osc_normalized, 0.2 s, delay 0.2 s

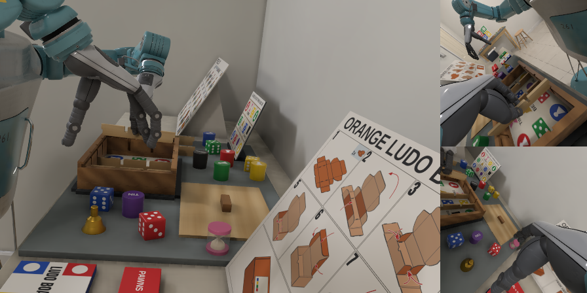R 455 -322 184, 0 0 -100, 94 34 0, 96, tips 15 -12 123, 21 106 124, 4 106 125. L 455 62 109, 0 0 -100, 4 100 0, 1, tips 16 -38 124, 21 -54 125, 5 -55 125. Base. Camera 557 -915 347, 10 96 -26, 99 -8 10

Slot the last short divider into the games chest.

[0.000, 0.000, 0.000, 0.000, 0.000, 0.000, -1.00, 0.000, 0.000, 0.000, 0.000, 0.000, 0.000, 0.000, 0.000, 0.000, 0.007, -0.008, -0.071, 0.001, -0.034, 0.025, 1.00, 0.000, 0.000, 0.000, 0.000, 0.000, 0.000, 0.000, 0.000, 0.000, 0.000, 0.000, 0.000]
